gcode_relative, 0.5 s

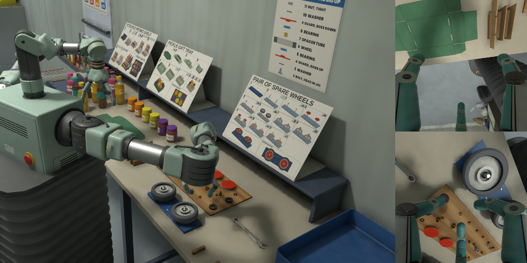R 341 -448 87, 0 0 -100, -1 100 0, 58, tips 0 -42 144, 30 17 136, -30 17 136. L 479 191 250, 0 0 -100, 0 -100 0, 142, tips 0 82 147, 71 -41 147, -71 -41 147. Base. Camera -640 -1026 923, 76 46 -46, 54 -84 4

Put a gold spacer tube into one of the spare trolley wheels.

T1 G91 G1 X62.2 Y-11.7 Z-2.1 A0.1 B0.3 C9.5 S28.1
T1 M100 (thumb) 0.0 11.3 -5.9
T1 M100 (index) -9.9 -5.6 -0.3
T1 M100 (middle) 10.0 -5.6 -0.3
T2 G91 G1 X-0.3 Y0.0 Z0.1
